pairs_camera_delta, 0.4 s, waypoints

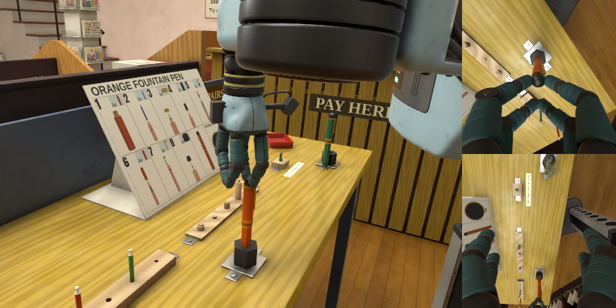R 210 -234 874, -4 94 34, 91 18 -38, 112, tips 19 -66 131, 19 66 131, -19 66 131, -19 -66 131. L 13 37 572, -4 94 33, 34 32 -88, 12, tips 19 13 130, 19 -15 130, -19 -7 130, -19 5 130. Base. Camera 397, 4 -94 -34

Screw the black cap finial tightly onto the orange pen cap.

R: position x=+0 y=+0 z=+0 thumb thumb_x=+0 thumb_y=+0 thumb_z=+0 index index_x=+0 index_y=+0 index_z=+0 middle middle_x=+0 middle_y=+0 middle_z=+0 | L: position x=-1 y=+0 z=+3 rotation rx=-0.3 ry=+8.9 rz=+3.1 grip=-12 thumb thumb_x=+0 thumb_y=-6 thumb_z=-2 index index_x=+0 index_y=+10 index_z=-3 middle middle_x=+0 middle_y=+10 middle_z=-4 ring ring_x=+0 ring_y=-10 ring_z=-4 | base forward=+0 left=+0 turn_left=+0.0
